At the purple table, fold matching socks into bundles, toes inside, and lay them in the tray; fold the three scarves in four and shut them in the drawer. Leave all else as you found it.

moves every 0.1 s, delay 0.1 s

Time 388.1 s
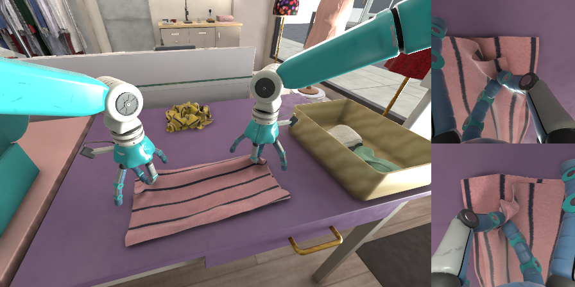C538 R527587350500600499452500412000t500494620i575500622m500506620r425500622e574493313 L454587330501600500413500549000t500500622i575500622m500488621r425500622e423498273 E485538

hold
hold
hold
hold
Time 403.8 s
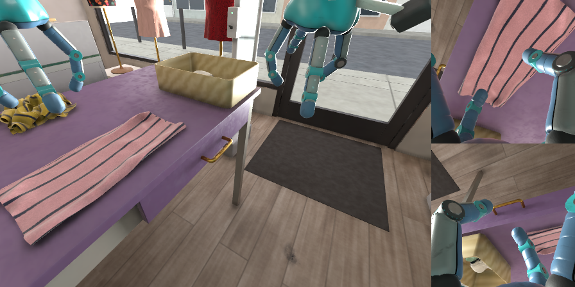C538 R529522326496598517401493515035t500476623i594500611m500524623r404500608e603463310 L439522313500600500430500428058t500536623i596500608m500464623r404500609e385469265 E485538

R501521499e501529501 L500520499e500529501
R500521499e501529501 L500521499e500530501
R500519499e500529501 L501520499e500529501
R500514500e500526501 L500515500e500526501
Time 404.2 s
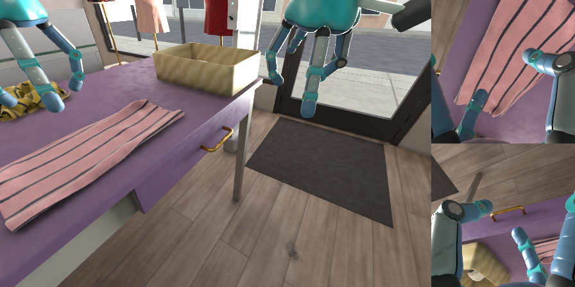C538 R529522326496598517401493515035t500476623i594500611m500524623r404500608e603466310 L439522313500600500430500428058t500536623i596500608m500464623r404500609e384471265 E485538

R501509499e500520501 L500509499e500521501
R501503499e500511500 Le501512501
R500499499e499505500
hold
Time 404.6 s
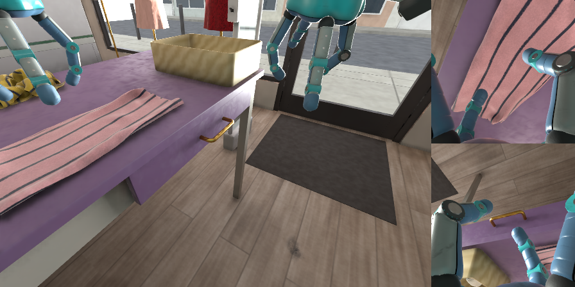C538 R529519326496598517401493515035t500476623i594500611m500524623r404500608e604467311 L439520313500600500430500428058t500536623i596500608m500464623r404500609e385473265 E485538

hold
hold
R497509508502503506500t500499500m500501500
R494519517503506512500
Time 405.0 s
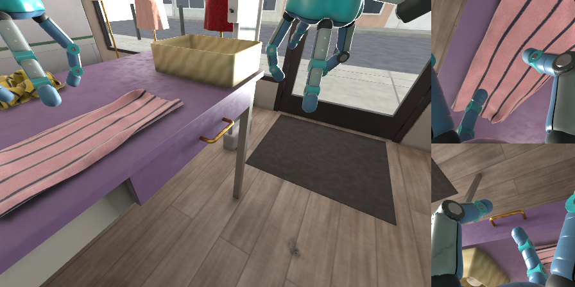C538 R529520326496598517401493516035t500476623i594500611m500524623r404500608e603468311 L439520313500600500430500428058t500536623i596500608m500464623r404500609e385474265 E485538

R494522521503507514500
R493521521504507514500
R492521520504508514500
R492522519503508514500
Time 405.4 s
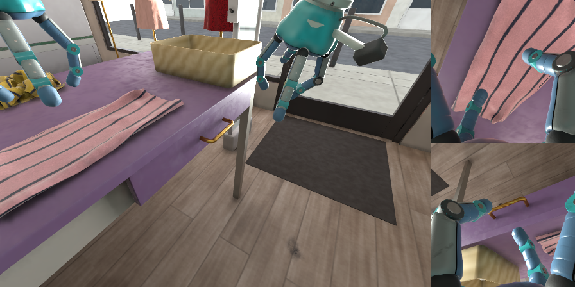C538 R526529335479595523407473524036t500475623i594500611m500525623r404500608e608476307 L439520313500600500430500428058t500536623i596500608m500464623r404500609e385474265 E485538

R493522520504507514500
R493522520504507514500
R491526520503506514500
R490529519502504513500
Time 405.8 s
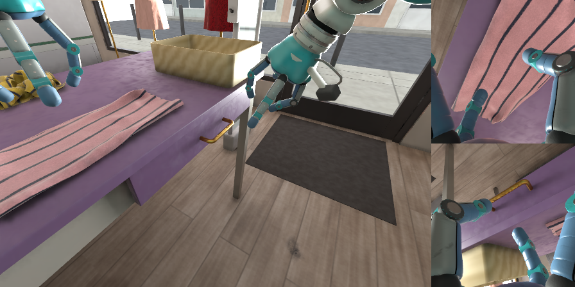C538 R522540344463588531418453532036t500475623i594500611m500525623r404500608e610485304 L439520313500600500430500428058t500536623i596500608m500464623r404500609e385474265 E485538

R490531519501503513500
R489531519501503514500
R489531519502503514500
R491528518502503512500
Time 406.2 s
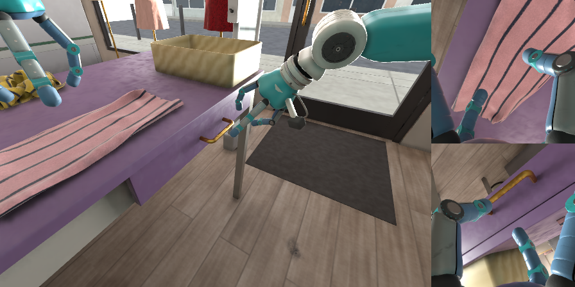C538 R517554353447578534431437536036t500475623i594500611m500525623r404500608e607497301 L439520313500600500430500428058t500536623i596500608m500464623r404500609e385474265 E485538

R495516510501502507500
R498505502500501503500
hold
R501498499
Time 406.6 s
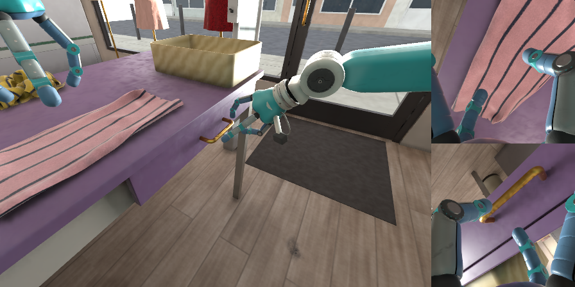C538 R514562358440571537440429537036t500475623i594500611m500525623r404500608e604503299 L439520313500600500430500428058t500536623i596500608m500464623r404500609e385474265 E485538

R500499500t500503500i503500498m500497500
R494504503t500505498i502500498m500494498r501500501
R488510506t500503500i502500498m500497500r500500501e485504506
R487512508t500504498i500500499m500494498r501500501
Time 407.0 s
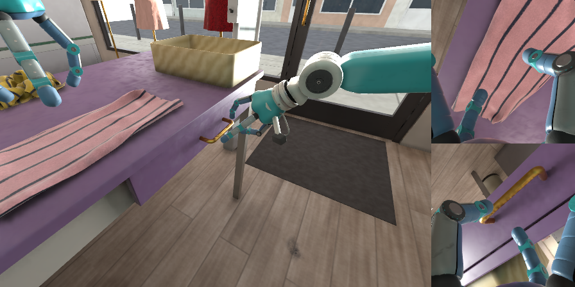C538 R513563359440571537440429537032t500477623i595500610m500522623r404500608e603504300 L439520313500600500430500428058t500536623i596500608m500464623r404500609e385474266 E485538

R487512508t500499501i501500499m500502501r500500499
R487511507m500501501
R488510507r498500498
R491509505r498500498
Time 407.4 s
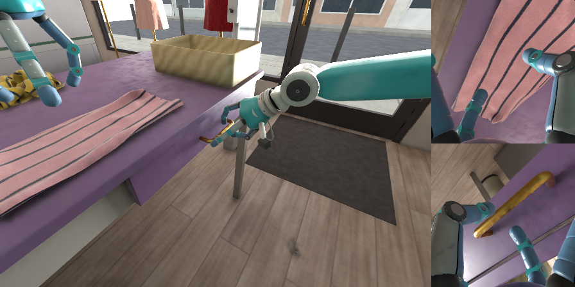C538 R507569362439571537440429537029t500479623i596500609m500521623r406500611e594506302 L439520313500600500430500428058t500536623i596500608m500464623r404500609e385474265 E485538

R494507503r498500498
R494505503
R494504503
R494505502r498500498
